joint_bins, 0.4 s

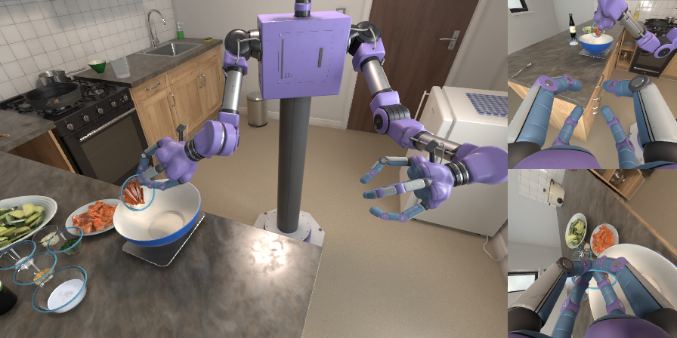R joints 32 12 94 2 -147 -37, 573 -569 1099, -11 -87 -48, 44 39 -81, 2, tips 0 -11 178, 11 -1 178, 0 11 179, -10 2 179. L joints 50 4 55 -151 129 -169, 714 55 1093, -10 -94 -34, -73 -17 67, 61, tips 0 40 179, 40 1 178, 0 -40 179, -40 0 178. Camera 1195 -276 1579, -79 4 -61, 8 100 -4

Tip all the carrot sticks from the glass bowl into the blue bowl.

135 108 97 49 148 89 0 128 127 128 128 128 128 127 127 127 128 127 127 128 128 128 128 128 128 79 128 128 128 128 128 128 128 128 128 128 128 128
